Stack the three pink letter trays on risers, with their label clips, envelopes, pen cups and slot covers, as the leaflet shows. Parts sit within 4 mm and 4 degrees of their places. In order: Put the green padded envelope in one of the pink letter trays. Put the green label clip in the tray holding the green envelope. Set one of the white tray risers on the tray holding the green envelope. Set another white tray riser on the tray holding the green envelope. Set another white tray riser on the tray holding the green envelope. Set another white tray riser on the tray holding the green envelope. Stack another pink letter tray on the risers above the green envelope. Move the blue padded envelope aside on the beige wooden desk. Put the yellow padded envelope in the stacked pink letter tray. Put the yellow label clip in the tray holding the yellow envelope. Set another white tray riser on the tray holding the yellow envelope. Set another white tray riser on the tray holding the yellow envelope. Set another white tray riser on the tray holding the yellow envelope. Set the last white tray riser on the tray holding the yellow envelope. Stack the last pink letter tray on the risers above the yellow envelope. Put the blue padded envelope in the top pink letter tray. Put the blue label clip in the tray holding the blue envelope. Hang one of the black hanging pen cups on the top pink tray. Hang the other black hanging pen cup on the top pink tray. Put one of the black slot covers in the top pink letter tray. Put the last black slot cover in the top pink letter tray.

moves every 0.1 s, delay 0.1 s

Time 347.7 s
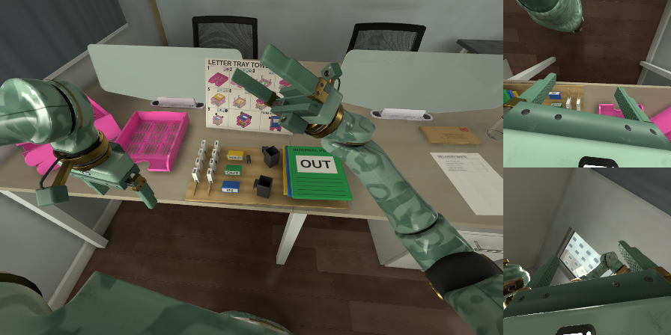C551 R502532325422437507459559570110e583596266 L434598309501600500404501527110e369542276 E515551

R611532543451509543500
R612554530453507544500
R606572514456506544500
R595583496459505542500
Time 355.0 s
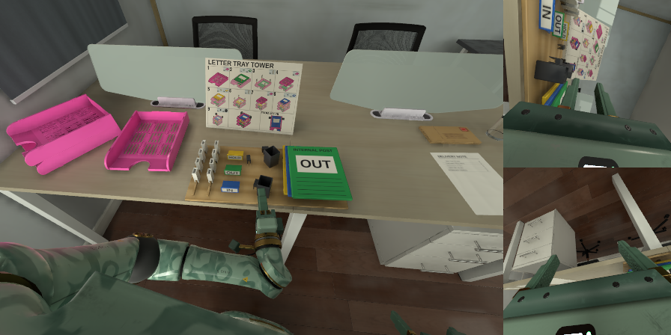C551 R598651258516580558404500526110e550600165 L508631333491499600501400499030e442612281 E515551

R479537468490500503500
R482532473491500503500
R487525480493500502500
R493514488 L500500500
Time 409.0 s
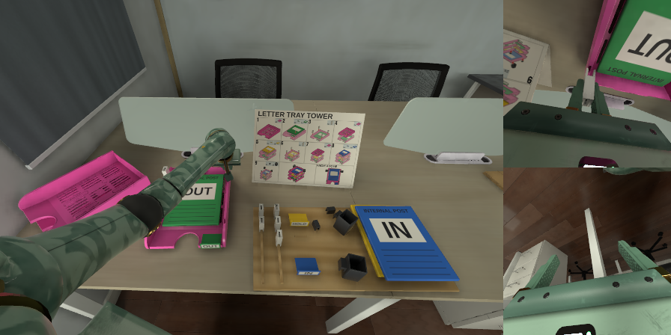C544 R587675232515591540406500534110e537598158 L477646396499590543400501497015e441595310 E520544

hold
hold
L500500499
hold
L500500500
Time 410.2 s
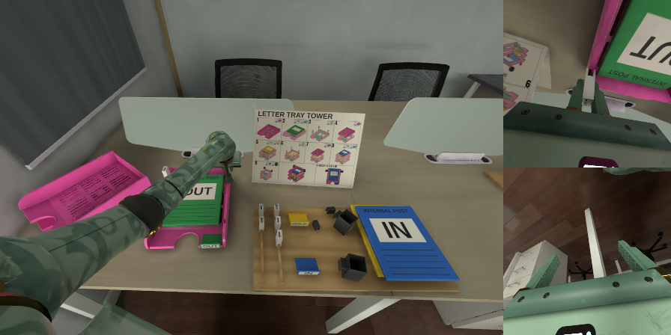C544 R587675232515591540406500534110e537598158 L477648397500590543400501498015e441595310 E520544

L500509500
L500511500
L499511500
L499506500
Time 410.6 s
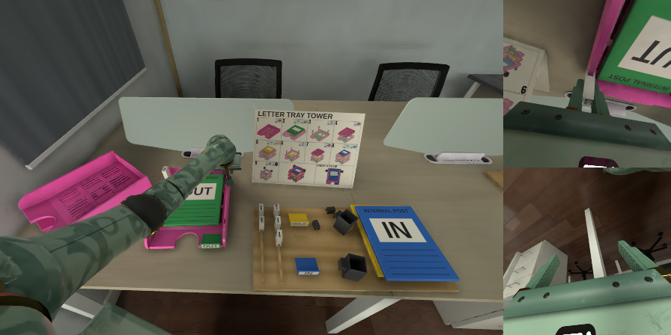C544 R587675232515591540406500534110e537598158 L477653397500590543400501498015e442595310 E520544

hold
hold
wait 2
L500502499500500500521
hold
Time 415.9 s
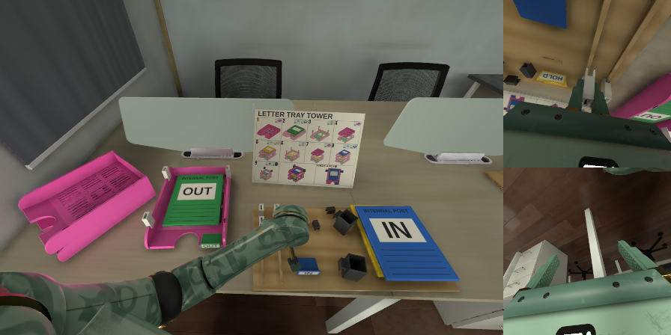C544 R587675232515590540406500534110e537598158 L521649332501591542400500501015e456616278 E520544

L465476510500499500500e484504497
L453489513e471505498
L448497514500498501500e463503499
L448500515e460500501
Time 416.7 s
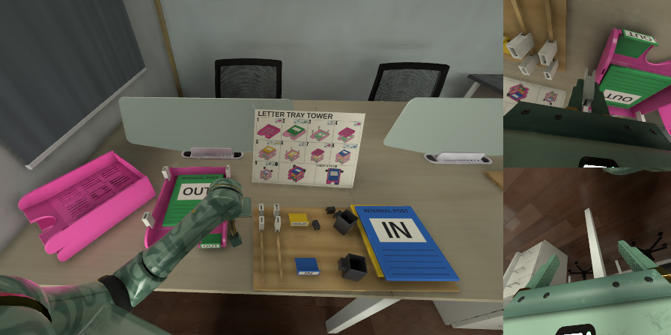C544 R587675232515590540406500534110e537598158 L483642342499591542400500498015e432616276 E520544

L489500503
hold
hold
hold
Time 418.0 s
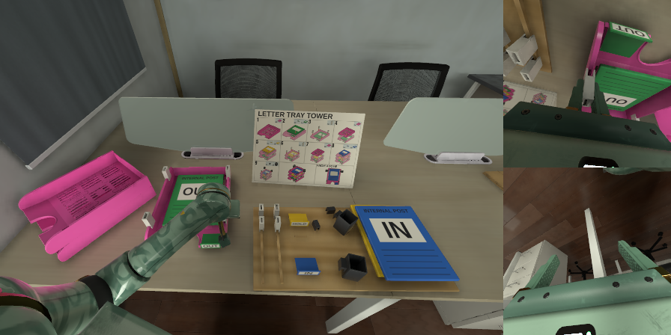C544 R587675232515591540406500534110e537598158 L477648345498590543400500497015e424615276 E520544

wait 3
L501499499
hold
L501500500
hold
hold
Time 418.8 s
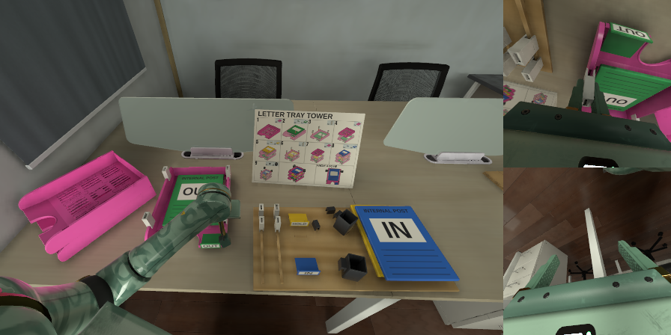C544 R587675232515590540406500534110e537598158 L478647344498590543400500497015e424615276 E520544

L499500500
L499501501500499501500
L499506501
L500510500
L500511499
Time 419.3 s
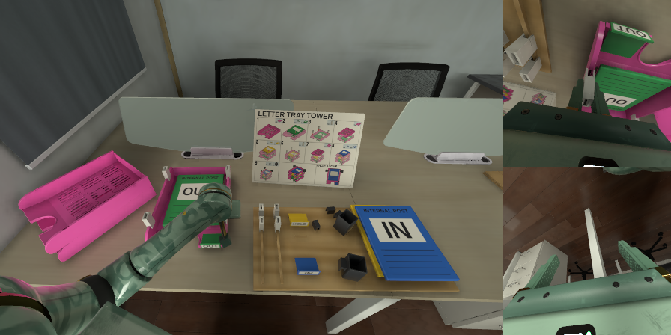C544 R587675232515590540406500534110e537598158 L478648345497590543400499496015e424615276 E520544

L499511499
L499507500
hold
hold
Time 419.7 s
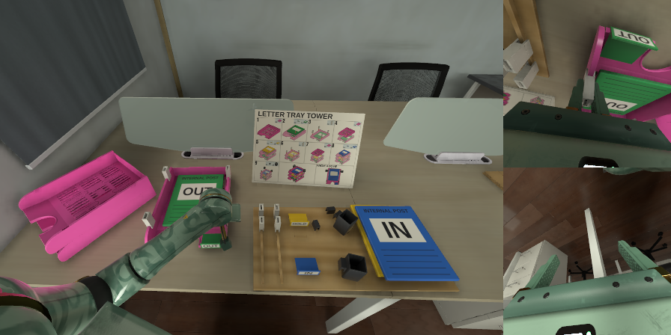C544 R587675232515590540406500534110e537598158 L478652345497590543400499496015e423615276 E520544

hold
hold
L500503500500500500525
hold
hold
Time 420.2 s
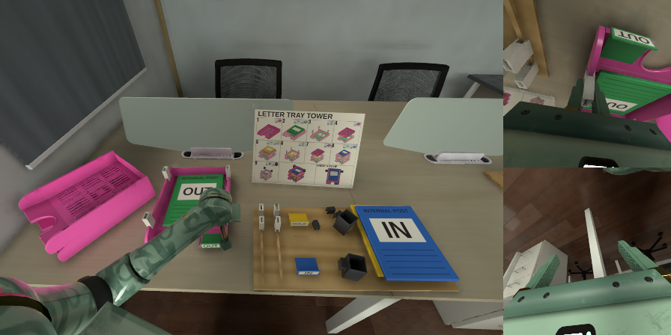C544 R587675232515590540406500534110e537598158 L478653345498590543400499496016e423615276 E520544

hold
L500490499
L500475499e504500503
L498465500e507500505
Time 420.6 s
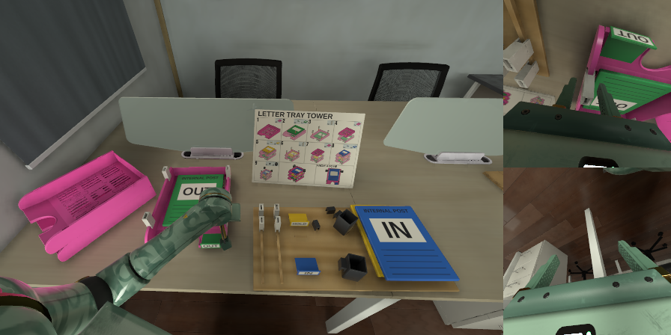C544 R587675232515590540406500534110e537598158 L478650344498590543400499496040e424615275 E520544

L494461501500501500500
L482466501500504500500
L466478502500507500500
L454486503501509500500
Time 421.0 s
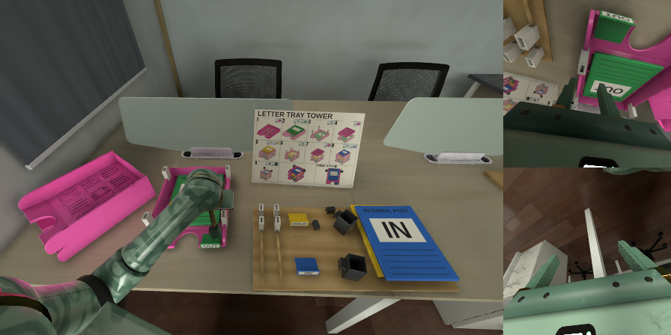C544 R587675232514591540406500534110e536598158 L471635345500590543400500500040e424615276 E520544

L451491503501509500500
L451492503501510500500
L451493504501510500500
L452494504501510500500
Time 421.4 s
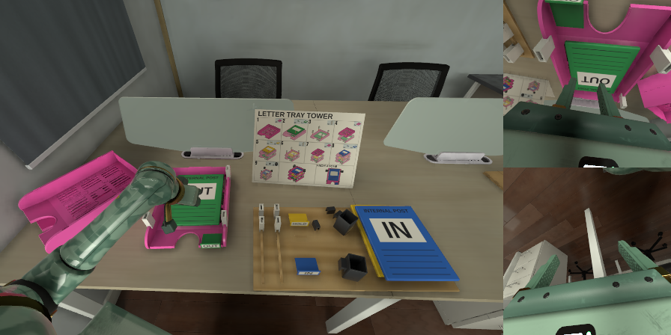C544 R587675232515590540406500534110e537598158 L450632346507589544401500515040e402606272 E520544

L451495504501510500500e464475479
L451496504501510500500e473479477
L451497504501510500500e480483477
L450498504502510500500e485486479
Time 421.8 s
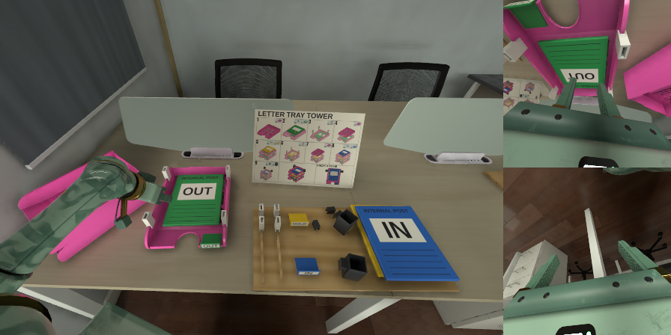C544 R587675232515590540406500534110e537598158 L428630348514589544404501530040e386596263 E520544

L451500504502510500500e489490483
L450501504501510501500e492492488
L449502504501510501500e495494493
L450503504501510501500
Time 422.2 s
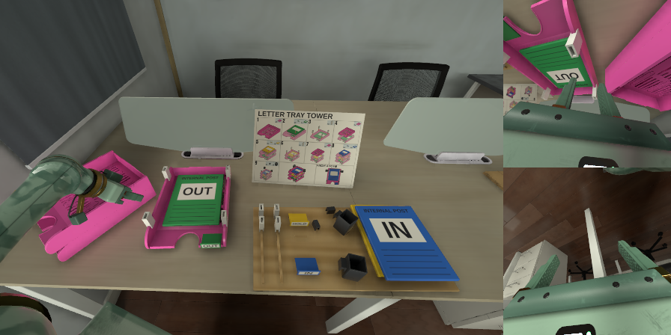C544 R587675232515590540406500534110e537598158 L405630349522588543410501544040e381590256 E520544

L450505504501510501500
L454505504501509500500
L462505503501507500500
L475503502501504501500
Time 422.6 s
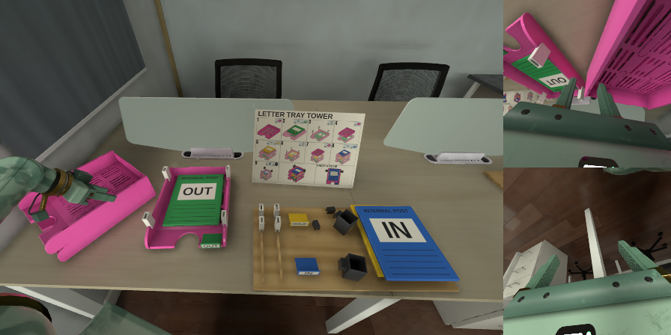C544 R587675232515590540406500534110e537598158 L385632350529587541417501556040e379587256 E520544

L489502500
hold
hold
hold
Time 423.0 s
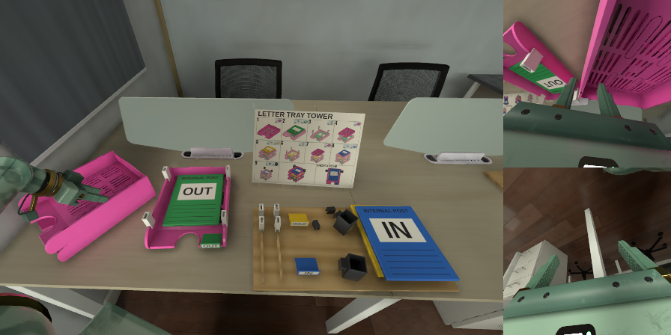C544 R587675232515590540406500534110e537598158 L380633350530587540419500558040e378587258 E520544

hold
L500499500e506508503
L499499500e513518505
L499499501e518522508
L499499500e521523510
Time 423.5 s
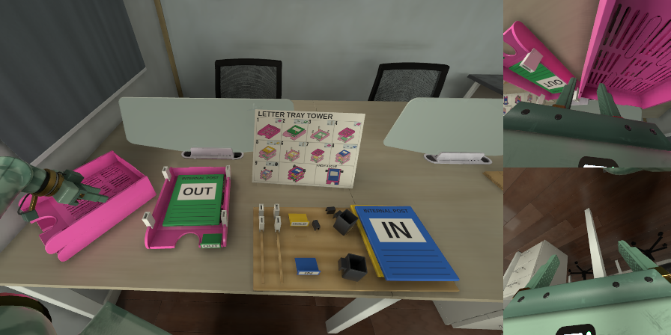C544 R587675232515590540406500534110e537598158 L380633350530587540419500558040e381591259 E520544

L499499500500500501500e521521511
Le514513507
hold
hold
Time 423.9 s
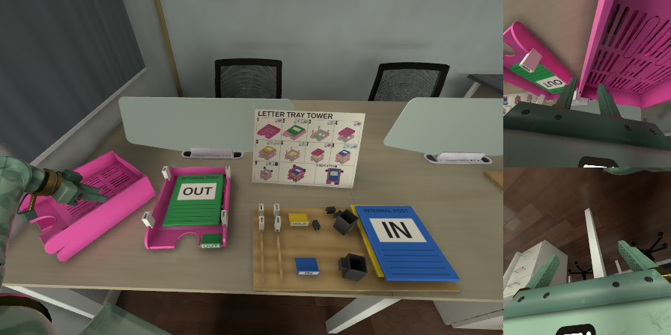C544 R587675232515591540406500534110e537598158 L380633350530587540419500559040e389599262 E520544

hold
L500510497
L500522496
L500529497
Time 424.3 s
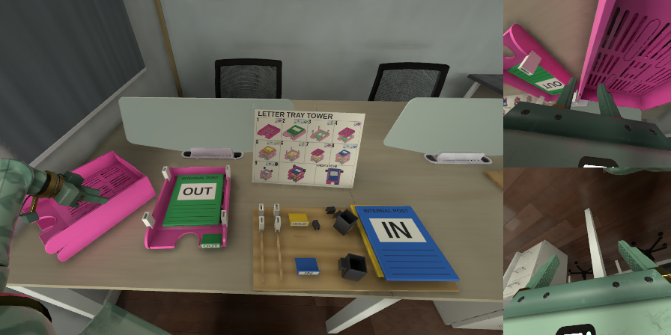C544 R587675232515591540406500534110e537598158 L380637349529587540419500559040e390600262 E520544

L500530498
L500526499e512510502
L499519500
L499511500
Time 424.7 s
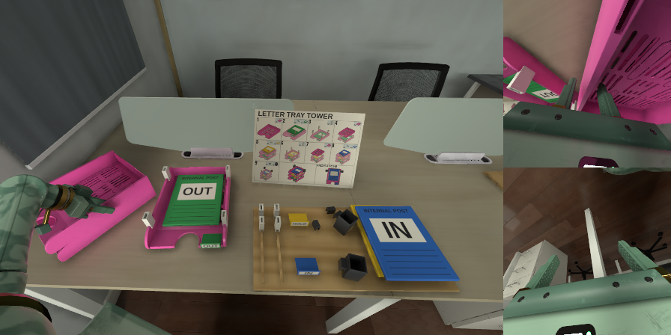C544 R587675232515590540406500534110e537598158 L381647349530587540419501559040e395604262 E520544

L500503500
hold
hold
hold
L500500500500500500460
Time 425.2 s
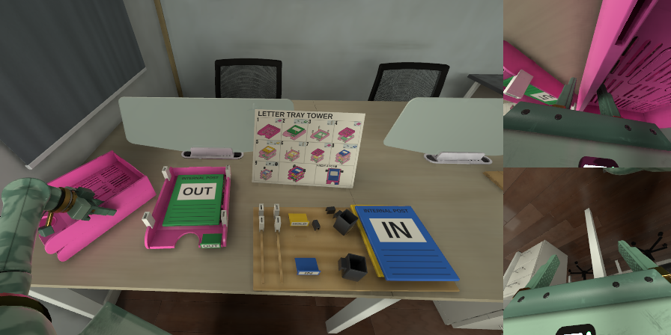C544 R587675232515591540406500534110e537598158 L381650349530587540419500559040e396604263 E520544

hold
hold
hold
hold
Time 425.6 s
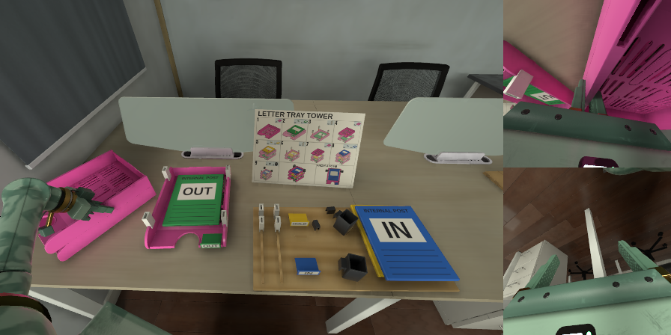C544 R587675232515591540406500534110e537598158 L381650349530587540419501559008e396604263 E520544

hold
L500491500
L501476499
L510465501501499501500
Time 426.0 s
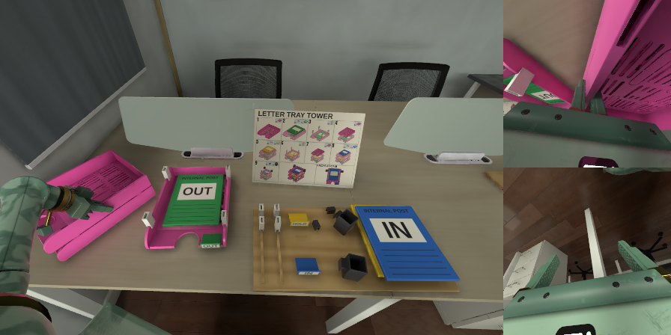C544 R587675232515591540406500534110e537598158 L381649349530587539419502559008e395604263 E520544

L525464504501497500500
L538469507501494500500e503503497
L546475509502492500500e508506500
L551482510502492500500e511508503
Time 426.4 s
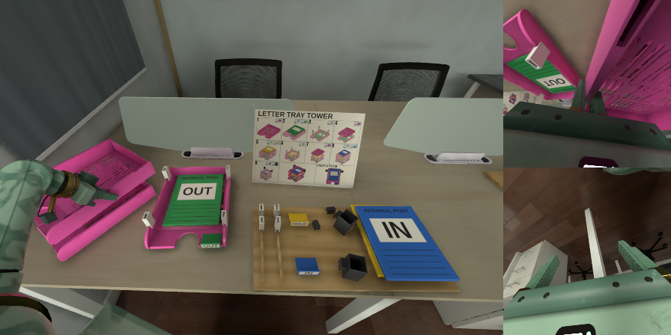C544 R587675232515591540406500534110e537598158 L392634351526587542414501552008e393603261 E520544

L553490510501492499500e515510507
L554495511501491499500e518512510
L554497511501491500500e521512513
L554497510501491500500e524512515
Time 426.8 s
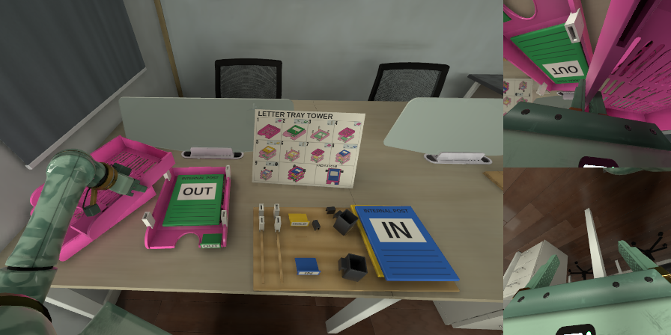C544 R587675232515591540406500534110e537598158 L415630356519587546407500538008e399607263 E520544

L553497510501491500500e528511517
L552498511501491499500e532511519
L553498511501491499500
L552498511501491500500
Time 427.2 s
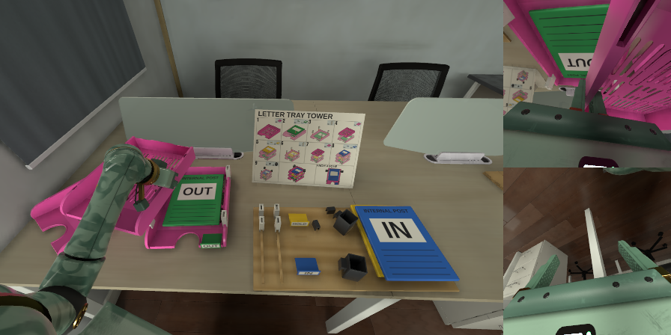C544 R587675232515591540406500534110e537598158 L436630361513587548403500525008e412612271 E520544

L552499511501491500500
L552501510501491500500
L552502510501491500500
L547502510500492500500
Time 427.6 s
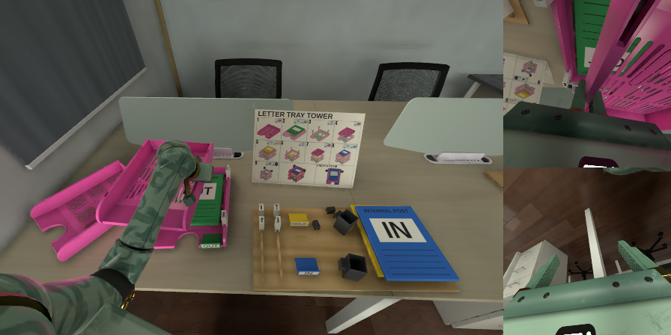C544 R587675232515591540406500534110e537598158 L459629366505586550400500509008e430615280 E520544

L540503509500493500500
L527502505501496500500
L512500501
L502499500500500501500
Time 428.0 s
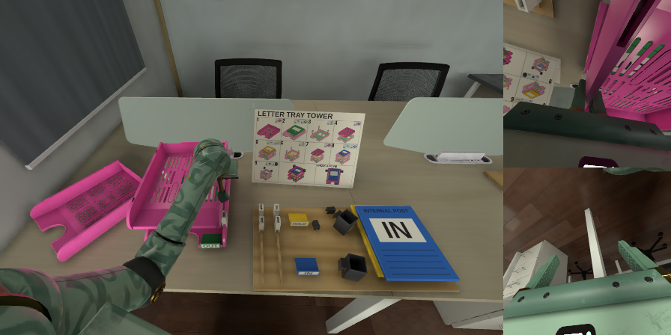C544 R587675232515591540406500534110e536598158 L476631370500586550400501498008e444614284 E520544

hold
hold
L499499499500499501500
hold
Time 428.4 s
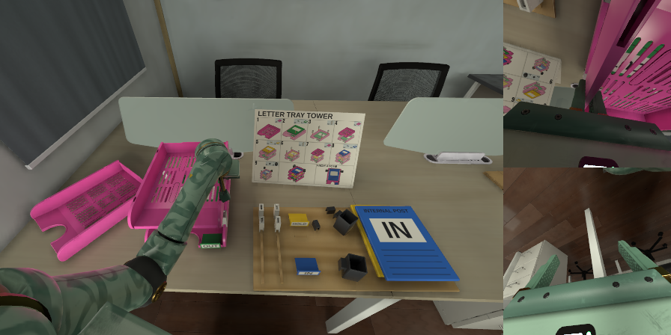C544 R587675232515591540406500534110e537598158 L477631370499586550400500498008e445614285 E520544

hold
hold
L500506500499500502500
L499513500
L499514500499499501500
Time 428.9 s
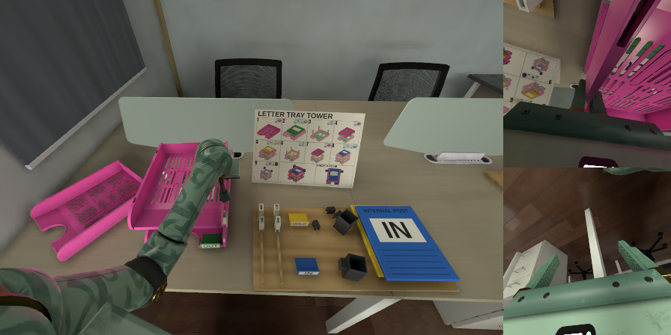C544 R587675232515591540406500534110e537598158 L477631370499587550400500497008e445614285 E520544

L499513500499499501500
L500511500
L499509499
hold
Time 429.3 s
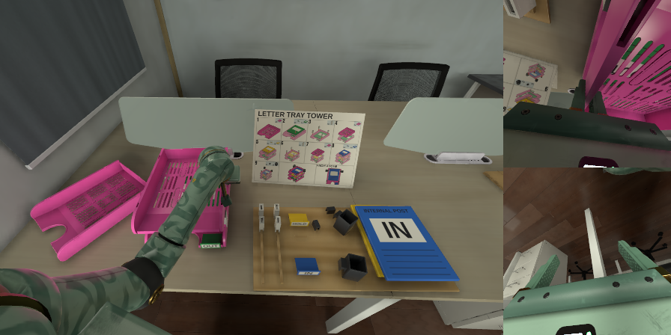C544 R587675232515591540406500534110e537598158 L477638370498587549400499496008e444614284 E520544

L500501499
hold
hold
L499500500500500501500
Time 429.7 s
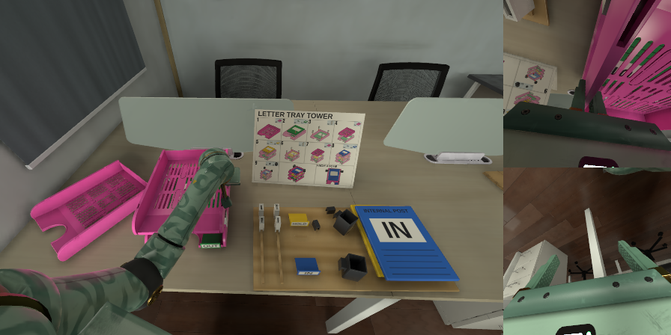C544 R587675232515590540406500534110e537598158 L477639370498588548400499497008e443614284 E520544

hold
hold
L500500500
L500501500500500500522
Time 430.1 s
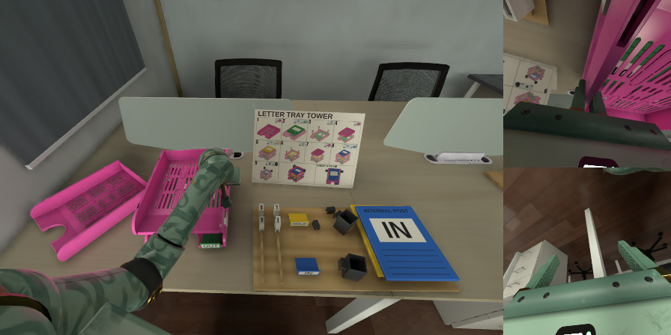C544 R587675232515590540406500534110e537598158 L477639370498588548400499497008e443614284 E520544

hold
hold
L500499500
L500496500
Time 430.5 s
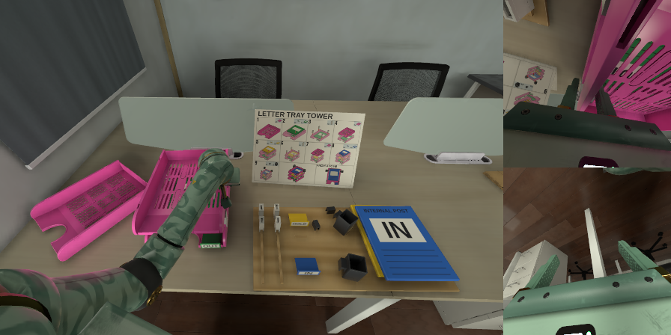C544 R587675232515591540406500534110e537598158 L477640370498588548400500497030e443614284 E520544

L500484500e503498504
L500471500e508497506
L497463500501501502500
L493461500503502505500
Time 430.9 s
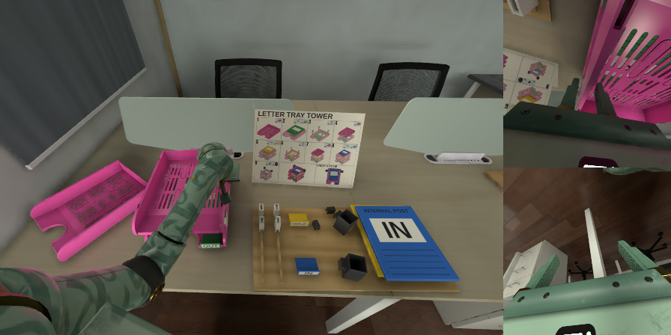C544 R587675232515591540406500534110e537598158 L477633370498588548400500497030e445614285 E520544

L488471500505505508500
L482483501507508511500
L480490501509509513500
L480492501509509513500
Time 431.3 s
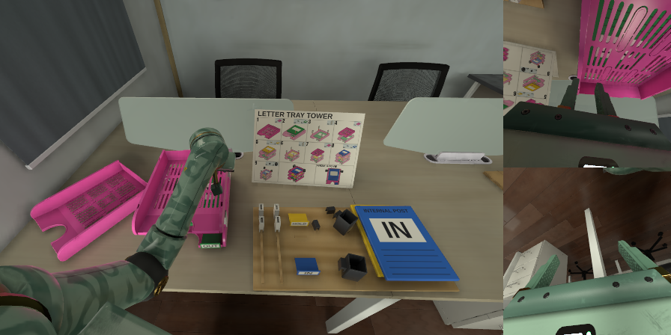C544 R587675232515591540406500534110e537598158 L472621370493583555401488504030e444613287 E520544

L481493501508509513500e463497499
L481493501509509513500e462494499
L481494501509509513500
L481493501508509513500
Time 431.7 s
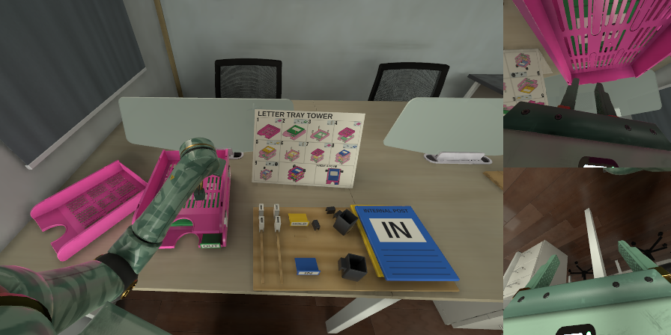C544 R587675232515590540406500534110e537598158 L464618371486574566406470513030e428612286 E520544

L482493501508510513500
L482493501509510513500
L481494501509509513500
L482494500508509512500
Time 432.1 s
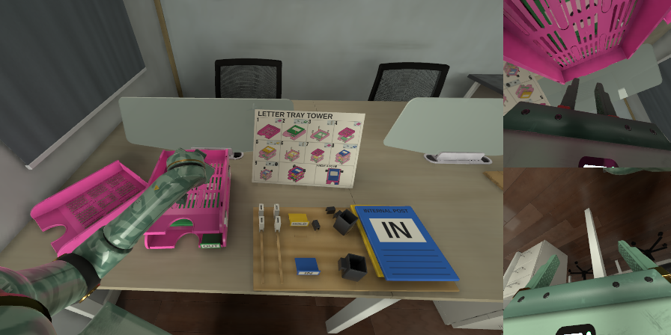C544 R587675232515590540406500534110e537598158 L454614372482560578418448521030e413607284 E520544

L485495500507508510500
L489496500506506508500
L494498500503503505500
L498499500
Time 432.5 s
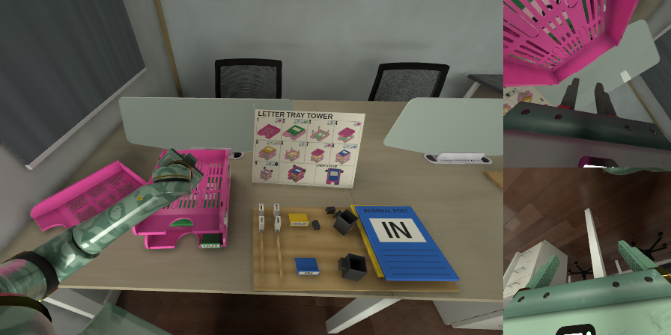C544 R587675232515590540406500534110e537598158 L448612372483548586430433524030e400601282 E520544

hold
hold
hold
B500498500
B500495501
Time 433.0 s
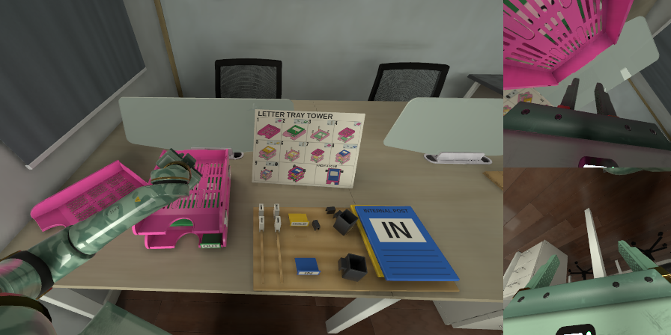C544 R587675232515590540406500534110e537598158 L447612372483547587431432524030e399600282 E520544

B500491501
B499487501
B499483502
B499479503
